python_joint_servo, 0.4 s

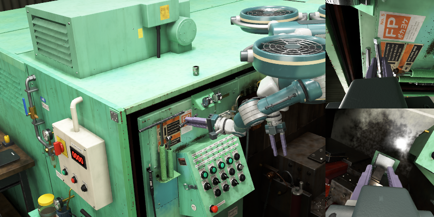R joints -34 22 -18 124 26 -88 -36, 70 -128 1221, -19 26 -95, 85 -44 -29, 34. L joints 68 6 -125 80 -35 -66 52, 471 -62 1420, 90 -44 -6, -14 -14 -98, 10. Torso joints 1063. Camera 390 1493 2190, 11 -90 -41, -99 -9 -6
right.servo_j([-0.587, 0.385, -0.308, 2.159, 0.455, -1.537, -0.626])
right.gripper.move(0.034)
left.servo_j([1.188, 0.109, -2.190, 1.401, -0.619, -1.155, 0.901])
left.gripper.move(0.010)
torso.move(1.063)

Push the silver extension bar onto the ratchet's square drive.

right.servo_j([-0.590, 0.387, -0.306, 2.178, 0.456, -1.551, -0.620])
left.servo_j([1.200, 0.115, -2.187, 1.419, -0.610, -1.159, 0.892])
left.gripper.move(0.000)
torso.move(1.022)
